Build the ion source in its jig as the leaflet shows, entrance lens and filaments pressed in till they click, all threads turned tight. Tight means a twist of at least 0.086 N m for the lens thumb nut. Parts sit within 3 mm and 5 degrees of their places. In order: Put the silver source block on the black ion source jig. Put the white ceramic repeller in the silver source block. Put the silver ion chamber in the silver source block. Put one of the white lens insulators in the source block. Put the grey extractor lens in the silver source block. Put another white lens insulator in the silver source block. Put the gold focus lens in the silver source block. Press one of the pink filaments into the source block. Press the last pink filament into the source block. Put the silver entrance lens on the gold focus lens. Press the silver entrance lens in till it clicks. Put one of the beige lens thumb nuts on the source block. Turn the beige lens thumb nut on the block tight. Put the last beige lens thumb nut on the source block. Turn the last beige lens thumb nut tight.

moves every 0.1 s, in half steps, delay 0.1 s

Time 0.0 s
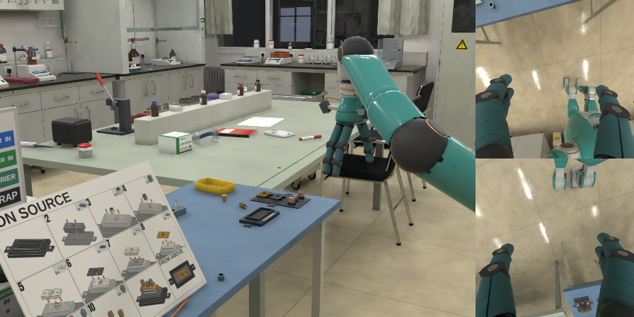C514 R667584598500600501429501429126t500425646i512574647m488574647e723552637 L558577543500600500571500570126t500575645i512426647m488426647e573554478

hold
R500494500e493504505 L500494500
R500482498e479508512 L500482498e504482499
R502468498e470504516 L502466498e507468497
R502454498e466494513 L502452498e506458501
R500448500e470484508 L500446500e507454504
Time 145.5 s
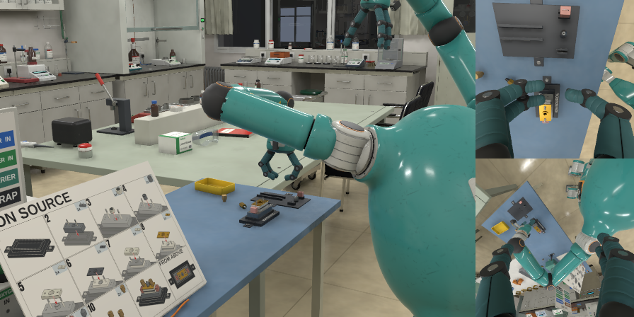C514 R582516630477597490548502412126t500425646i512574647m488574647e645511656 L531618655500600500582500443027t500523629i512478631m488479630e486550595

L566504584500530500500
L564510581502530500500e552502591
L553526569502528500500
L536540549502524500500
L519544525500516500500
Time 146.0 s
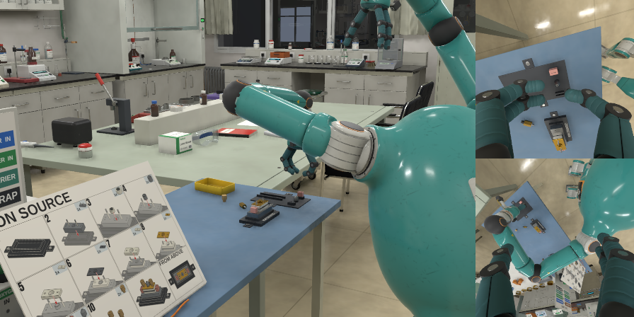C514 R582516630477597490548502412126t500425646i512574647m488574647e645511656 L546623674500600500565500424027t500523629i512478631m488479630e498553618

L506536510500508500500
L500522502
hold
L500500498
hold
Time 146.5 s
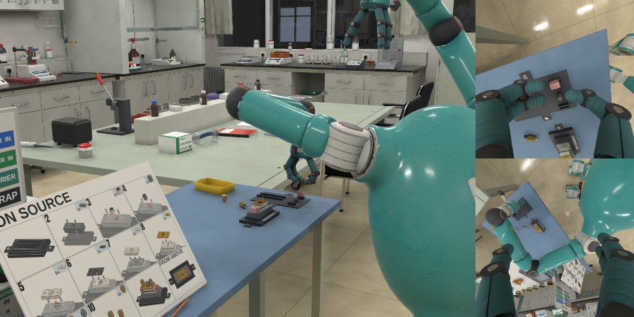C514 R582516630477597490548502412126t500425646i512574647m488574647e645511656 L547628675500600500562500422027t500523629i512478631m488479630e499555620

hold
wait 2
L500518500500502498500
L500536500
L500540498500502500500
L502534498
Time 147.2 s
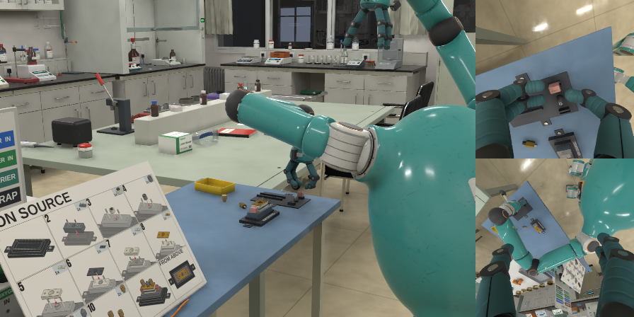C514 R582516630477597490548502412126t500425646i512574647m488574647e645511656 L547634675501600500561500421027t500523629i512478631m488479630e498558620

L500528500
L500518500
L498510500
hold
hold
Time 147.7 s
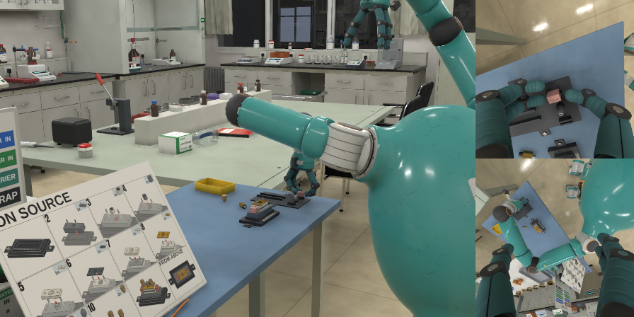C514 R582516630477597490548502412126t500425646i512574647m488574647e645511656 L547638675500600500561500421027t500523629i512478631m488479630e498561621

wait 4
Lt500492500i500509499m500508500
Lt500498500i500502499m500501500
Lt500494497i500506497m500505498
Lt500498500i500505500m500505500
Li500504501m500504501
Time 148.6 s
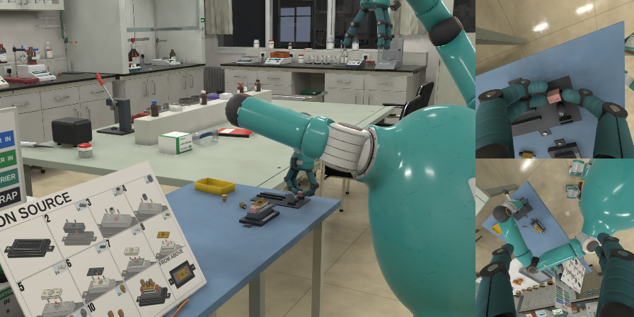C514 R582516630477597490548502412126t500425646i512574647m488574647e645511656 L547638675500600500561500421016t500517628i512484629m488484630e498560621

Lt500498501i500503501m500504501
Lt500501500i500501500m500501500
Lt500494496i500505497m500505496
Lt500489493i500509495m500510494
Lt500487492i500510494m500511493
Lt500487493i500508496m500514493
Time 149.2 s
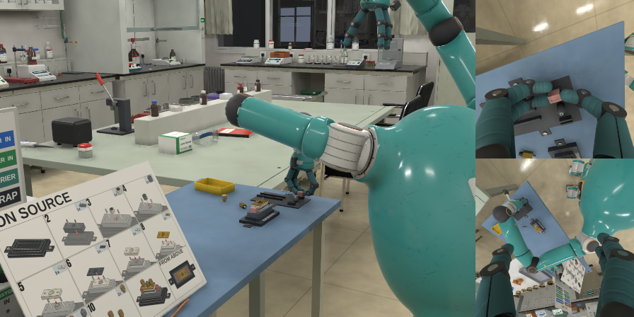C514 R582516630477597490548502412126t500425646i512574647m488574647e645511656 L547638675500600500561500421010t500515628i512492627m488485630e498560621

Lt500488494i500504499
Lt500489495i500501501m500515494
Lt500491495i500499502m500513494
Lt500493496i500498502m500512495
L500492500t500495497i500497502m500510496
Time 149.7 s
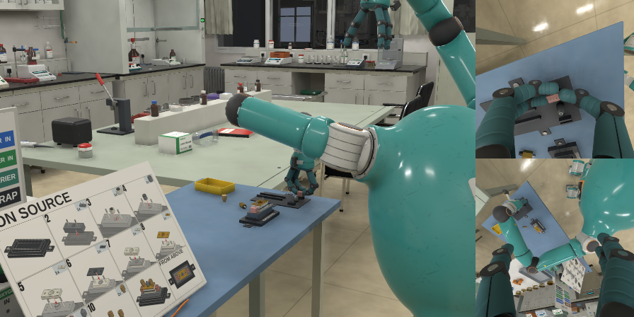C514 R582516630477597490548502412126t500425646i512574647m488574647e645511656 L547638675500600500561500421006t500514629i512497626m488484631e498560621

L500476500t500496498i500496502m500509496
L495460495t500497498i500496502
L483450482m500508496e486470472
L467452462t500498498m500508497e473468453
L449464442e458474430
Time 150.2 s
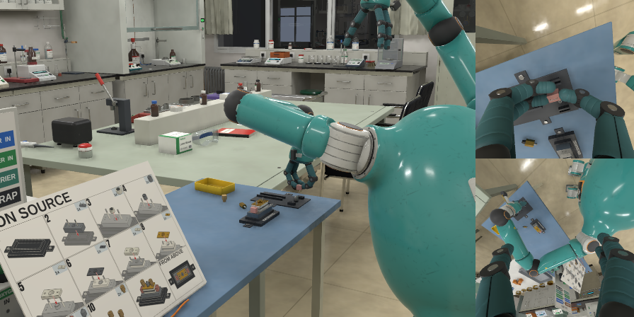C514 R582516630477597490548502412126t500425646i512574647m488574647e645511656 L544629672500600500561500421009t500515629i512492629m488485631e495555615

L438472429t500497498m500508496
L436476425t500495498
L436476425
L436478425t500494498i500501500m500509496
L438484427t500494497
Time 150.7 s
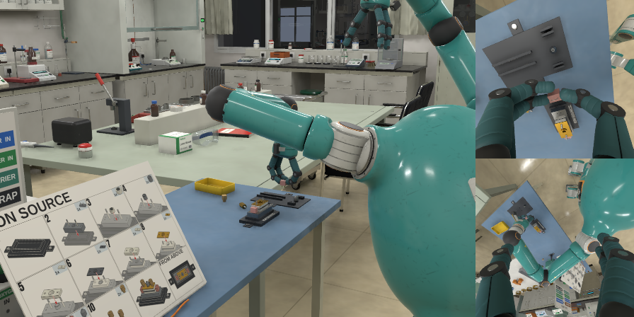C514 R582516630477597490548502412126t500425646i512574647m488574647e645511656 L528622653500600501561500421009t500515629i512492629m488486631e484552590

L443494434
L459512454m500509496
L480530477
L495538495t500495498m500508496
L500532502
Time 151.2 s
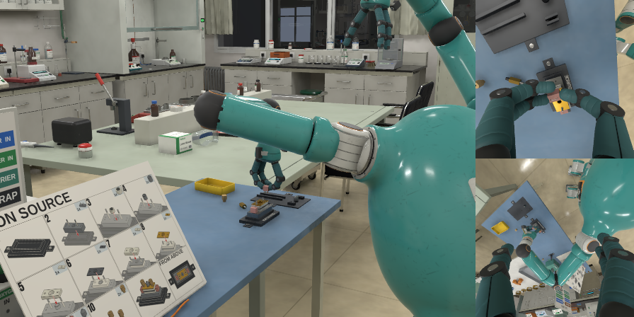C514 R582516630477597490548502412126t500425646i512574647m488574647e645511656 L517623641501600501561500421009t500515630i512493629m488486632e481553576

L502520500t500496498i500499500
L500508500
hold
Lm500507496
hold
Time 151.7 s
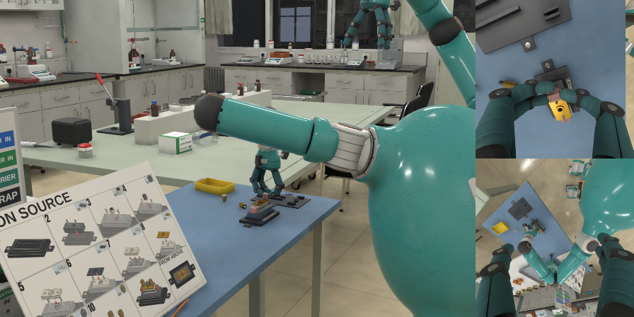C514 R582516630477597490548502412126t500425646i512574647m488574647e645511656 L517628641500600500561500421009t500515630i512492629m488486632e480555577

Lm500508496
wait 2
L500502500
L498506502502500500500
L496510501
L498512500e502498502
L498512500e502496502
L500510500
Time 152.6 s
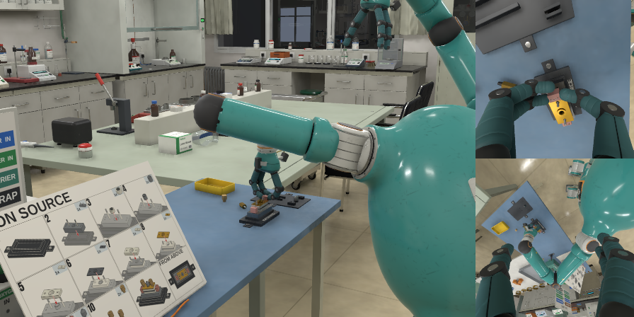C514 R582516630477597490548502412126t500425646i512574647m488574647e645511656 L517630641500600501561501421009t500515630i512492629m488486632e481554578

L500510500
hold
L500504500
L500504500
L500504500
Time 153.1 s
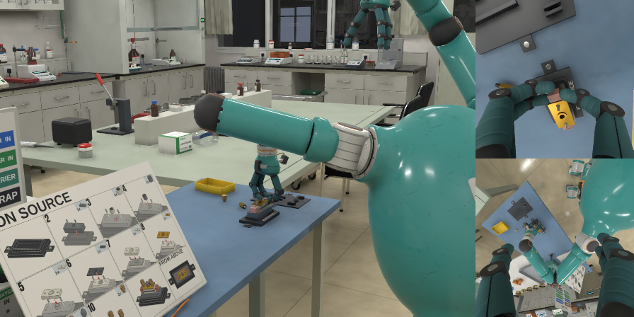C514 R582516630477597490548502412126t500425646i512574647m488574647e645511656 L517632641500600501561501421009t500515630i512492629m488486632e480555578

L500504500
L500506500
L500506500
L500504500
hold
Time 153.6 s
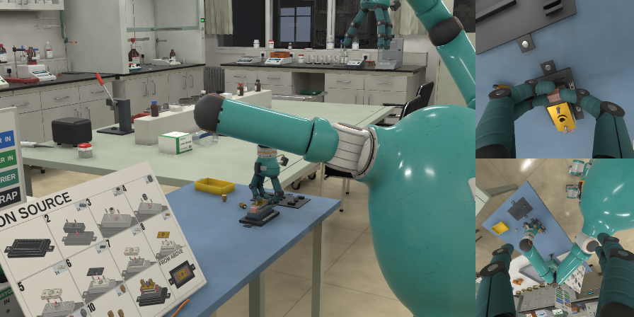C514 R582516630477597490548502412126t500425646i512574647m488574647e645511656 L517633641500600501561501421009t500515630i512492629m488486632e480555578

L500500500
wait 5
Lt500493496i500503499m500511494
Lt500488493i500506497m500515492
Lt500485490i500509495m500517489
hold
Lt500484490m500519489
Li500502500
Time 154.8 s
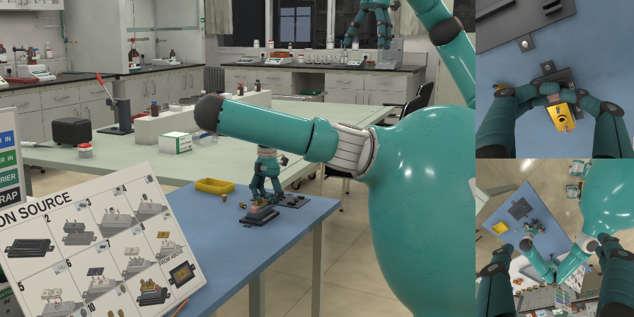C514 R582516630477597490548502412126t500425646i512574647m488574647e645511656 L517633641500600501561501421005t500514630i512500624m488485632e480555578

hold
Lm500520488
L500504502
L500508502
L500510500
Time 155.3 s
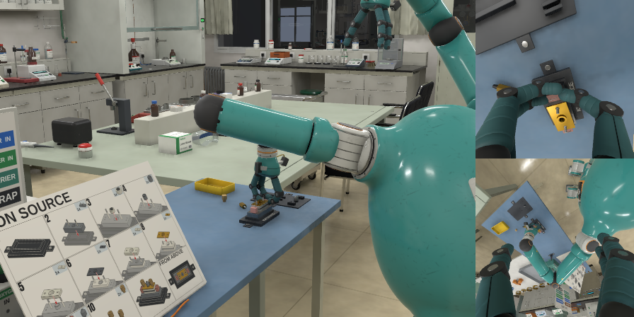C514 R582516629477597490548502412126t500425646i512574647m488574647e645511656 L517633641500600501561501421004t500514630i512501625m488484632e480555578

L500512500
L500514500
L500516500
hold
hold
L500508502
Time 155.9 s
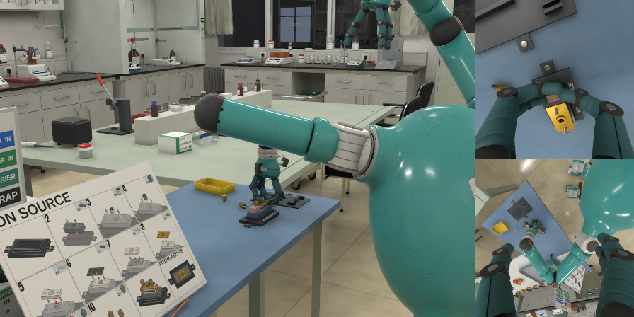C514 R582516629477597490548502412126t500425646i512574647m488574647e645511656 L517634641500600501561501421004t500513629i512501625m488484632e480555578

L500502502
hold
L500502502
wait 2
Lt500489494m500516492
Lt500496498m500506498
